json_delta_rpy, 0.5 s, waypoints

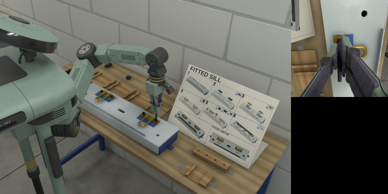R 600 -134 140, 0 -4 -100, -100 -7 0, 5. Base. Camera -156 -898 976, 54 60 -59, 75 -67 1

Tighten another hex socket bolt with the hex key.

{"arm": {"position": {"x": -5.0, "y": 2.4, "z": -1.1}, "rotation": {"roll": 0.2, "pitch": -0.1, "yaw": -65.3}, "grip": 0.00}, "base": {"forward": -0.1, "left": 0.1, "turn_left": 0.0}}
